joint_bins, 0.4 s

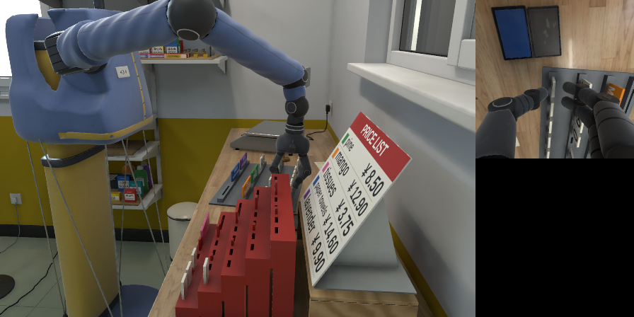R joints 104 25 -122 92 -65 15 -25, 806 -141 97, -7 0 -100, -100 -3 7, 26, tips 0 -25 176, 15 24 178, -15 23 178. Torso joints 835. Base. Camera 950 -1421 586, -23 92 -30, 97 24 -1

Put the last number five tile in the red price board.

126 128 128 127 129 127 127 35 128 131 128 128 125 128 128 125 128 128 128 128 128
